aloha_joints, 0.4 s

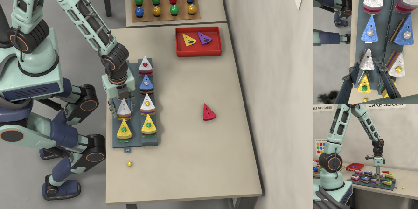R joints 41 15 -1 129 0 36 36, 298 -242 54, 0 0 -100, 98 20 0, 47. Torso joints 223. Base. Camera 248 -1153 1365, 11 56 -82, 98 -21 -2
[0.711, 0.263, -0.024, 2.250, 0.008, 0.625, 0.630, 0.34, 0.223, 0.000, 0.000, 0.000]

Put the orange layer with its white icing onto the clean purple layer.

[0.713, 0.265, -0.023, 2.252, 0.009, 0.621, 0.622, 0.44, 0.223, 0.000, 0.000, 0.000]
